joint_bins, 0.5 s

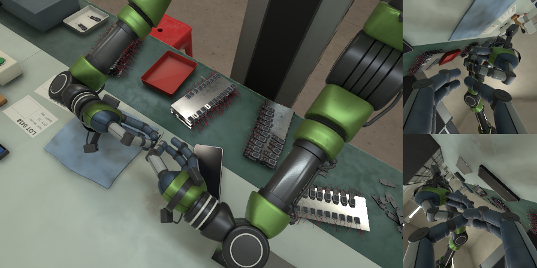R joints 12 5 56 107 -97 103, 427 -59 121, -20 95 -22, -59 -30 -75, 0, tips 0 -11 130, 12 -1 127, -12 11 132. L joints -5 13 54 101 -91 118, 426 -35 140, -51 -82 -25, 60 -55 58, 6, tips 0 -1 141, 12 -25 146, -12 -25 147. Torso joints 692. Camera 637 151 621, -49 -25 -84, -56 82 9

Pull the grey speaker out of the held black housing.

128 130 124 128 127 126 0 128 128 128 128 128 128 128 128 128 128 130 123 128 128 125 12 128 128 128 128 128 128 128 128 128 148
